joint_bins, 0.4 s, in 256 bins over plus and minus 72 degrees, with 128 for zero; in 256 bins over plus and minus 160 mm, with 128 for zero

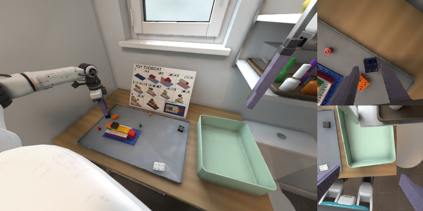R joints 135 25 -106 86 -50 98 -122, 426 -112 359, 0 0 -100, 0 -100 0, 128. L joints 101 86 -110 83 -88 82 -40, 385 584 60, -1 -1 -100, 60 80 -1, 45. Torso joints 376. Base. Head 31 40. Camera 143 45 515, 65 40 -64, 52 -85 0

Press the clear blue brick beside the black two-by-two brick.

128 128 128 128 128 128 128 255 128 128 128 127 129 127 128 91 128 128 128 128 128 128
